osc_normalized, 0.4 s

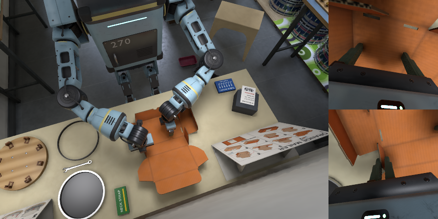R 541 -97 915, -1 0 -100, 2 100 0, 9. L 453 67 855, 0 0 -100, 100 -3 0, 99. Base. Camera 787 -58 1873, -39 12 -91, 31 95 -1

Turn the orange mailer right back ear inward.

[-0.001, 0.000, -0.011, 0.000, 0.000, 0.000, 0.83, 0.000, 0.000, 0.000, 0.000, 0.000, 0.000, -0.81, 0.000, 0.000, 0.000]
